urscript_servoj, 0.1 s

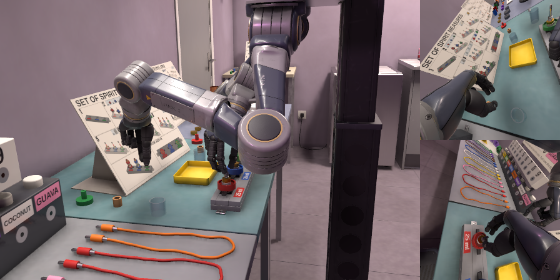R joints -19 43 -81 104 17 -82 49, 203 203 99, 0 0 -100, 48 88 0, 21, tips 15 29 125, 24 65 126, 7 65 125, -10 41 65, -21 39 60. L joints 87 53 -81 107 82 -81 -46, 393 270 132, 0 0 -100, -50 87 0, 20, tips 15 -29 124, 23 -65 125, 7 -64 125, -10 -40 66, -22 -40 59. Torso joints 657. Base. Camera -16 1117 447, 26 -92 -28, -96 -26 -4
servoj([-0.3250, 0.7579, -1.4135, 1.8204, 0.2902, -1.4291, 0.8485]) # right
rq_move(200) # right
set_thumb([0.015, 0.029, 0.125]) # right
set_index([0.024, 0.065, 0.126]) # right
set_middle([0.007, 0.065, 0.125]) # right
set_ring([-0.010, 0.041, 0.065]) # right
set_little([-0.021, 0.039, 0.060]) # right
servoj([1.5165, 0.9173, -1.4208, 1.8623, 1.4339, -1.4187, -0.8102]) # left
rq_move(201) # left
set_thumb([0.015, -0.029, 0.124]) # left
set_index([0.023, -0.065, 0.125]) # left
set_middle([0.007, -0.064, 0.125]) # left
set_ring([-0.010, -0.040, 0.066]) # left
set_little([-0.022, -0.040, 0.059]) # left
set_torso([0.657])
set_base([0.000, 0.000, 0.0000])

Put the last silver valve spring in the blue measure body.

servoj([-0.2930, 0.7803, -1.3919, 1.8726, 0.3420, -1.4612, 0.8029]) # right
rq_move(191) # right
set_thumb([0.015, 0.027, 0.125]) # right
set_index([0.024, 0.067, 0.126]) # right
set_middle([0.007, 0.066, 0.125]) # right
set_ring([-0.010, 0.040, 0.066]) # right
servoj([1.5155, 0.9175, -1.4208, 1.8627, 1.4333, -1.4184, -0.8089]) # left
set_thumb([0.014, -0.030, 0.124]) # left
set_ring([-0.010, -0.040, 0.065]) # left
set_little([-0.021, -0.040, 0.059]) # left
